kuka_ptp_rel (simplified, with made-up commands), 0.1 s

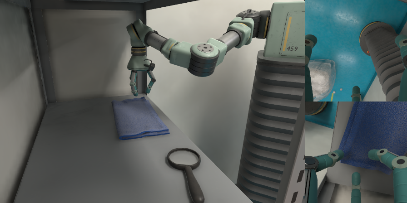R joints 71 12 76 97 53 141 79, 342 -585 1011, -1 0 -100, 53 -85 -1, 51, tips 0 -34 147, 29 16 147, -29 17 147. L joints 112 36 -96 116 -106 108 -45, 418 141 1151, 0 0 -100, 0 -100 0, 142, tips 0 82 147, 71 -41 147, -71 -41 147. Torso joints 449. Camera 1093 -154 1275, -84 -42 -34, -44 90 0

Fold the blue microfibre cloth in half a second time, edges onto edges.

R: PTP_REL {A1 0.58, A2 -0.38, A3 -0.06, A4 -0.47, A5 0.03, A6 -0.64, A7 -1.78}
R: GRIP(50.5)
